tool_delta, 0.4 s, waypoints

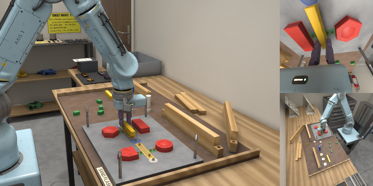R -54 393 855, 0 100 0, -91 0 -41, 15. Base. Camera 445, 0 32 95, 100 -1 0

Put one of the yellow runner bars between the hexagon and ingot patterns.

R501498503503501500485 B500500500
